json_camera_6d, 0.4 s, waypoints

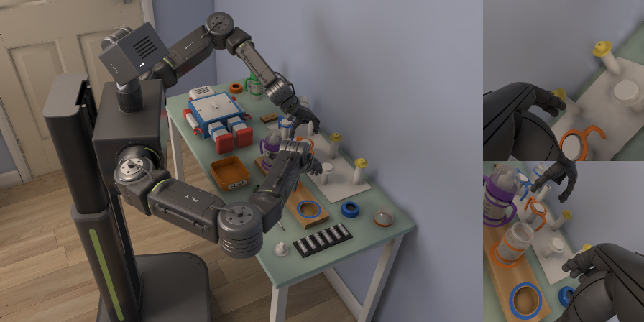R 179 54 1349, 0 74 67, 57 -55 61, 80, tips 13 -7 104, 18 85 105, 3 85 105, -11 86 102, -24 84 88. L 211 -96 1561, -1 75 67, -95 20 -23, 78, tips 12 6 104, 20 -85 105, 6 -84 105, -9 -34 55, -18 -33 48. Base. Camera 1147, 0 -74 -67
{"right": {"position": [0.179, 0.054, 1.349], "rotation": [-0.824, -0.382, 0.418, 0.566, -0.553, 0.611], "gripper": 0.080, "thumb": [0.013, -0.007, 0.104], "index": [0.018, 0.085, 0.105], "middle": [0.003, 0.085, 0.105], "ring": [-0.011, 0.086, 0.102], "little": [-0.024, 0.084, 0.088]}, "left": {"position": [0.211, -0.096, 1.561], "rotation": [0.304, 0.636, -0.709, -0.953, 0.197, -0.232], "gripper": 0.078, "thumb": [0.012, 0.006, 0.104], "index": [0.020, -0.085, 0.105], "middle": [0.006, -0.084, 0.105], "ring": [-0.009, -0.034, 0.055], "little": [-0.018, -0.033, 0.048]}, "base": [0.000, 0.000, 0.000]}

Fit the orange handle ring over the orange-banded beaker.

{"right": {"position": [0.179, 0.054, 1.349], "rotation": [-0.825, -0.382, 0.418, 0.566, -0.553, 0.611], "gripper": 0.080, "thumb": [0.013, -0.007, 0.104], "index": [0.018, 0.085, 0.106], "middle": [0.003, 0.085, 0.105], "ring": [-0.011, 0.086, 0.102], "little": [-0.023, 0.085, 0.088]}, "left": {"position": [0.234, -0.099, 1.636], "rotation": [0.350, 0.632, -0.692, -0.937, 0.233, -0.262], "gripper": 0.078, "thumb": [0.013, 0.006, 0.104], "index": [0.020, -0.084, 0.105], "middle": [0.005, -0.084, 0.105], "ring": [-0.009, -0.034, 0.055], "little": [-0.017, -0.033, 0.050]}, "base": [0.000, 0.000, 0.000]}
